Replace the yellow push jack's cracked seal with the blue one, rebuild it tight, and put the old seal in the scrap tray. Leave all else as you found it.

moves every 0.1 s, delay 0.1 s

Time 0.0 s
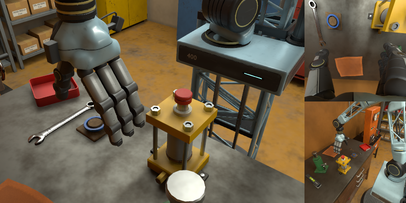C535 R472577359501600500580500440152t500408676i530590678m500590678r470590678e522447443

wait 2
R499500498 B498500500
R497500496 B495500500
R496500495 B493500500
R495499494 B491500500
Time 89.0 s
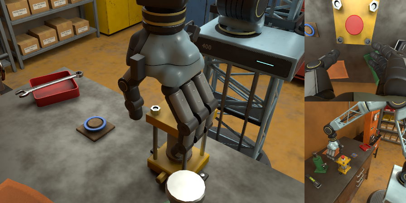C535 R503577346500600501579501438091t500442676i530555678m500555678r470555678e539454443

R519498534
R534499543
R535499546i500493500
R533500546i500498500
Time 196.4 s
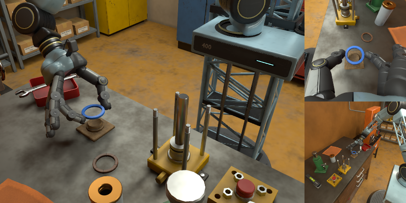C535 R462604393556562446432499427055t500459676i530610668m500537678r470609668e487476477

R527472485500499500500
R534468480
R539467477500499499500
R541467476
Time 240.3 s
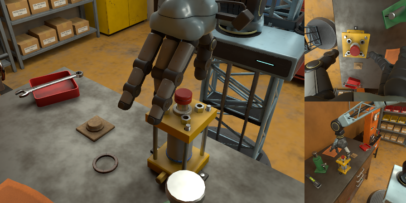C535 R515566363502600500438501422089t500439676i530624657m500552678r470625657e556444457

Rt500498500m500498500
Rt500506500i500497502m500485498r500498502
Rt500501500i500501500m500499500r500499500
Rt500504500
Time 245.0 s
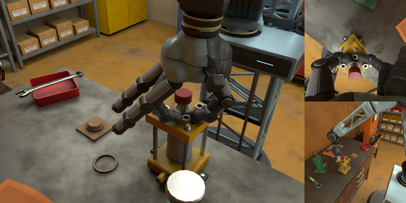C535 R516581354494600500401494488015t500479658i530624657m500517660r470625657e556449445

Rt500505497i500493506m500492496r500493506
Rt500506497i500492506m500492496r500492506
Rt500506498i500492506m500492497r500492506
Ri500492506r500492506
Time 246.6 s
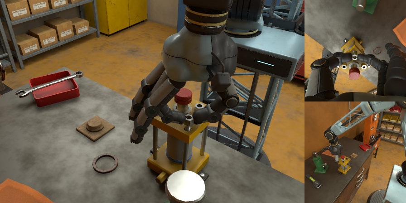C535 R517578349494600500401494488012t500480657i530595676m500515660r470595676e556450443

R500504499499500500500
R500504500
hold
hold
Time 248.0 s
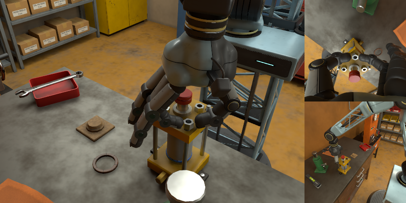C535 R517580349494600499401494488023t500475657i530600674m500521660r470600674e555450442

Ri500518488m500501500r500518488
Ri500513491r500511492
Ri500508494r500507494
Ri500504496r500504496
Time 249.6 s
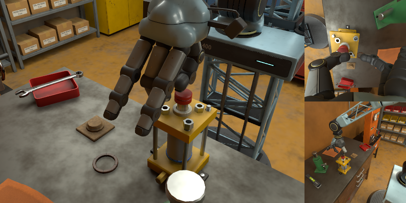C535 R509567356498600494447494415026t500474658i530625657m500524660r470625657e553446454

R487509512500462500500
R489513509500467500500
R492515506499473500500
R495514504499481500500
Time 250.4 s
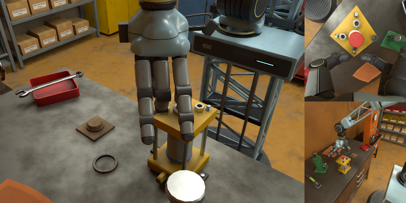C535 R504575361502600493511493401026t500474658i530625657m500524660r470625657e545447456

hold
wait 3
R504503500
R508507500500499500500
R510510501
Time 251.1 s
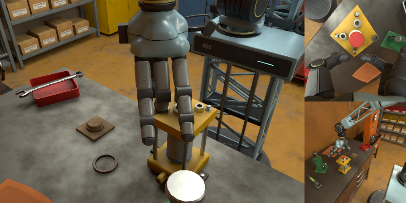C535 R504576361502600493512493401026t500474658i530625657m500524660r470625657e545447456

R508510501500499500500
R505509501
R502507500
R500505500
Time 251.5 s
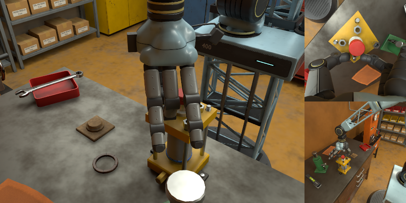C535 R507580361502600493513493401026t500474658i530625657m500524660r470625657e545447455

R500503500
hold
hold
Rt500502500m500499500
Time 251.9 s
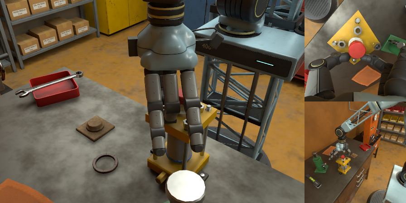C535 R507581361502600493513493401026t500474658i530625657m500524660r470625657e545448454

Rt500505500m500495500
hold
Rt500504500m500495500
Rt500503500m500495500
Rt500503500m500495500
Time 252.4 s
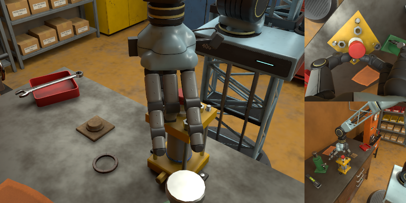C535 R507581361502600493513493401016t500479658i530625657m500518660r470625657e545448454

Rt500500499m500500501
Rt500500498i500498501m500498498r500499501
Rt500503497i500495504m500494496r500495504
Rt500505497i500493506m500491495r500492507
Ri500492506r500493506
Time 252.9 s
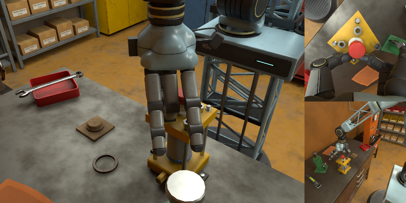C535 R507581361502600493513493401014t500480657i530622659m500516659r470623658e545448454

Rt500505498i500492506m500492497r500492506
Ri500492506r500492506
Ri500492505r500492506
Rt500506498i500492505m500492496r500492505
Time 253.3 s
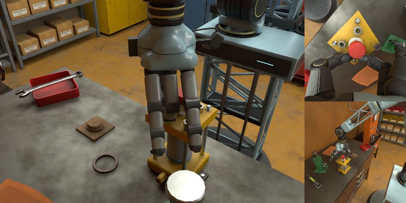C535 R507581361502600493513493401012t500480657i530613666m500515659r470613666e545448454

R500497500i500492505m500491496r500495504
R500495500i500492505
R500493500i500492504r500497502
R499493500i500493503r500498501
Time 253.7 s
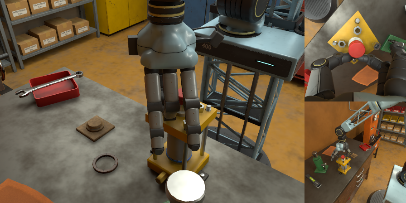C535 R507580361502600493513493401012t500481657i530603672m500515659r470607671e545448455

R495493500i500495502
R491495499i500496502r500499500
R489498499500501500500r500498501
R490502499r500497502
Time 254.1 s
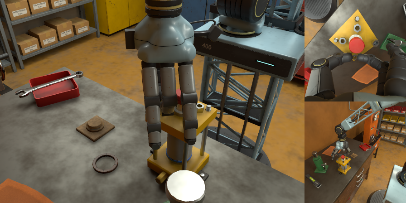C535 R506578361502600493513493401012t500481657i530596675m500515659r470604672e545447455

R493504500r500496502
R497505500
R499505500r500499500
R500504500r500499500
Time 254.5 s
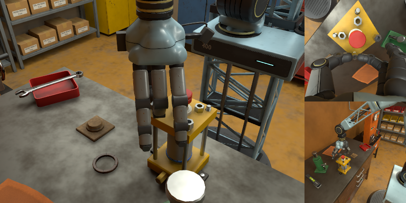C535 R503579361502600493512493401012t500481657i530594676m500515659r470600675e543448454

Rr500498501
Rr500497501
hold
Rr500497501
Rt500504499m500493497
Rt500501500m500497499r500501500
Rt500499500m500500501
Rm500501500
R500501500t500499500
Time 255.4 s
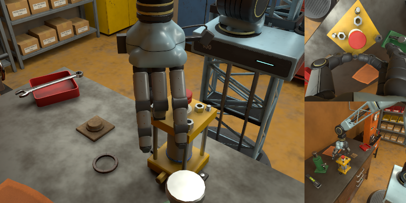C535 R503580361502600493512493401014t500480657i530594676m500517660r470597676e543448454

Rt500499500m500501499
Rt500496500m500502500
Rt500493500i500510495m500506500r500509495
Ri500517491m500507500r500516491
Rt500497500i500517490m500504500r500520487
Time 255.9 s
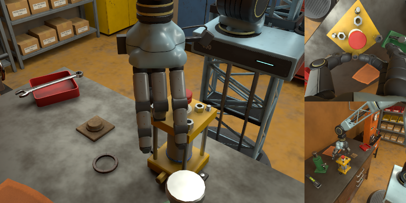C535 R503580361502600493512493401020t500477657i530596676m500520660r470599675e543448454

Ri500516489r500514490
Ri500514489r500511491
Ri500511492r500508494
Ri500507495
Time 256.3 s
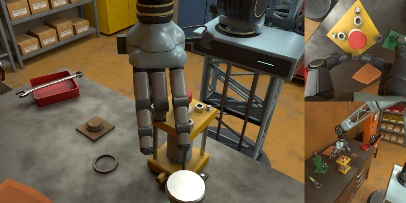C535 R503580361502600493512493401027t500474657i530617663m500524660r470619662e543448454

R500499500500501500500r500503497
R501494501500504500500i500501499
R502489502500509500500
R504490505500519500500
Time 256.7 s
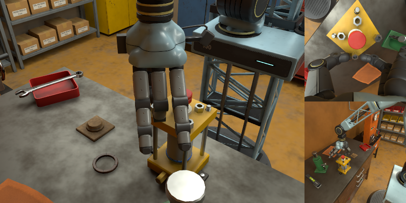C535 R503579361502600493510493401027t500474657i530624657m500524660r470624657e544448454

R506495508501529500500i500502498
R509499511501536500500
R511499513500539500500
R512498514500541500500
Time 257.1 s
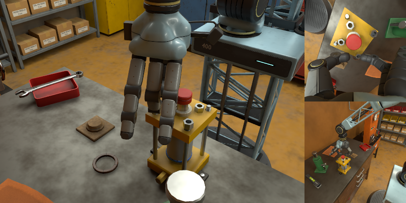C535 R505577364500600494473494404027t500474657i530623659m500524660r470624657e549446456

R512498515500541500500
R512498515501541500500
R512498515501540500500
R511498513501538500500
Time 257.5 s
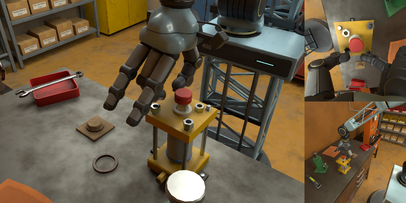C535 R510576370496600495425494434027t500474657i530623659m500524660r470624657e556444460

R509499510500534500500
R506499507500527499500
R503499504500519499500
R501499502501511500500
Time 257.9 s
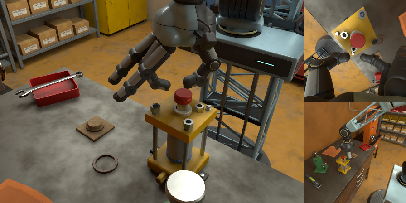C535 R513575375494600498403494477027t500474657i530623659m500524660r470624657e560442462

R501500500501505500500
R501500500500502500500
hold
hold
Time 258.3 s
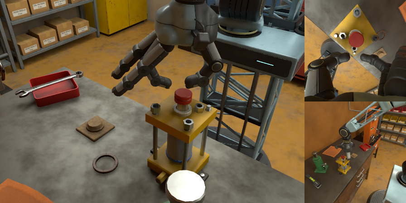C535 R514575375494600500401494488027t500474657i530623659m500524660r470624657e561442462

hold
hold
R501504496
R502507492
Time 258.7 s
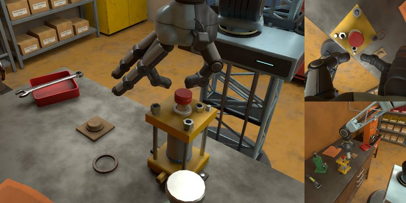C535 R514575375494600499401494488027t500474657i530623659m500524660r470624657e561442462

R502510490
R502509492
R501509496
R501507498
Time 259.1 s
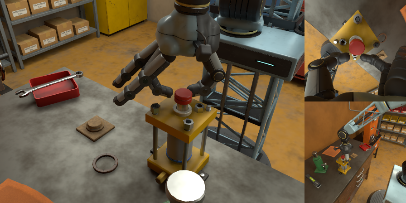C535 R515579371494600499401494488027t500474657i530623659m500524660r470624657e559444458

R500505500
R500503500
hold
R500501500
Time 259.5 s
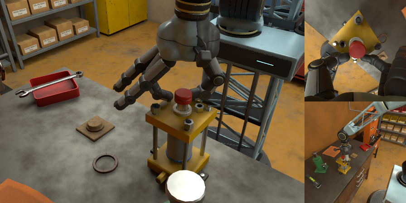C535 R515581371494600499401494488027t500474657i530623659m500524660r470624657e559444457

Rt500502500i500502498m500498500
Rt500505500m500495500
hold
Rm500495500
Rt500503500m500495500
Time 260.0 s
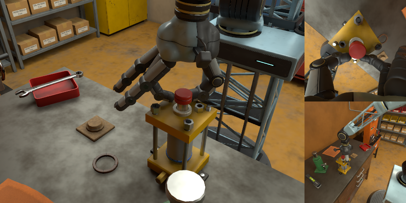C535 R515581371494600499401494488019t500478657i530622659m500520660r470624657e558444457

Rt500503500m500495500
Rt500503500m500497500
Rt500500499i500502498m500498499r500500501
Rt500502498i500499500m500495497r500496503
Rt500504497i500495504m500491495r500493506
Ri500493506r500493506
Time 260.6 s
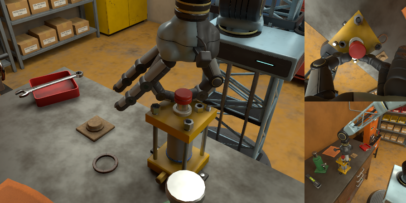C535 R515581371494600499401494488014t500479657i530621660m500516660r470624657e559444457

Rt500506498i500494505m500491496r500492506
Ri500495503r500492506
Ri500496503r500492506
Ri500498501m500491496r500492505
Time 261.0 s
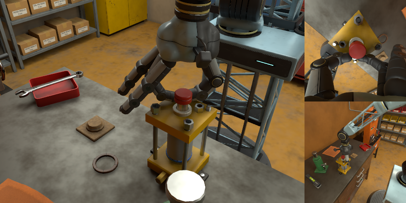C535 R515581371494600499401494488012t500480657i530611668m500515659r470614665e558444457

R500497500r500492505
R500494500r500492505
R500493501i500496502r500492505
R500493501i500494503r500492504
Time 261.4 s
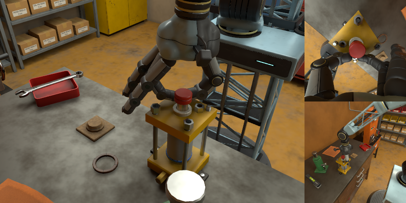C535 R515580371494600499401494488012t500480657i530608670m500515660r470605671e559444457

R499494505
R498495508i500494503
R498498511i500494503r500497501
R498501511
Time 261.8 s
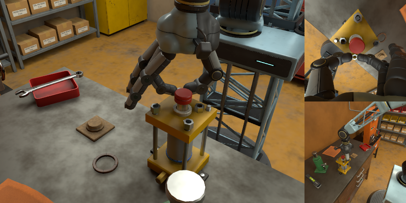C535 R515578373494600499401494488012t500480657i530602673m500515660r470597675e560443460

R499504507i500496502
R499505503
R500505500
R500504500
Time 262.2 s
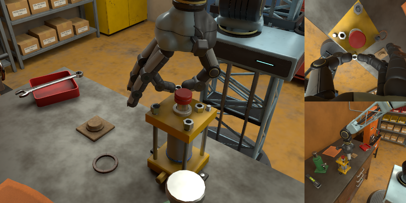C535 R514579376494600499401494488012t500480657i530597676m500515660r470595676e560443461

hold
hold
Rt500504499i500499500m500492497
Rt500501500m500497499
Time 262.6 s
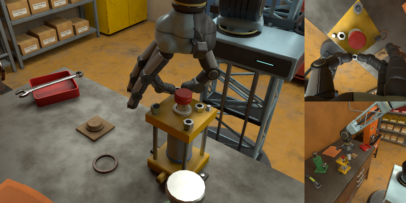C535 R514580376494600499401494488011t500481657i530596676m500515660r470595676e560443461

Rt500499500i500501500m500501500
Ri500501500
Rt500498500m500500499
Rm500500499
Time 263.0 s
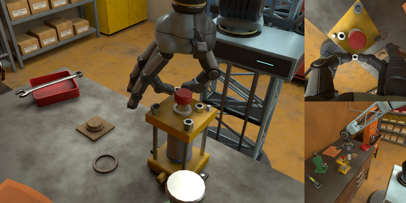C535 R514580376494600499401494488014t500480657i530596676m500517660r470595676e560443461

Rt500496500m500502500
Rt500494500i500509495m500507500r500510495
Ri500516490m500508500r500519489
Rt500498501i500517490m500505500r500520488
Ri500516489m500501500r500518488
